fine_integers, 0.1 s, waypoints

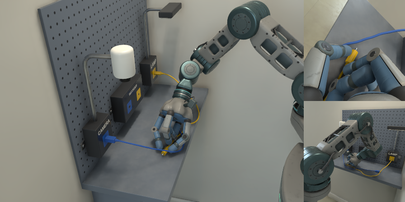R 523 -7 842, 6 77 -63, 100 -8 -1, 19, tips 0 -20 157, -14 0 131, 0 18 158, 23 0 97. Base. Camera 208 717 1464, 38 -78 -50, -91 -40 -7
52315,-720,84181,-17686,-16314,-8329,1880,0,-1999,15731,-1419,0,13103,0,1781,15779,2280,0,9699,0,0,0

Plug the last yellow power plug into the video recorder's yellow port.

52275,-669,83428,-17706,-16312,-8342,1867,0,-2054,15707,-1657,0,12899,0,1751,15696,2334,0,9880,0,0,4
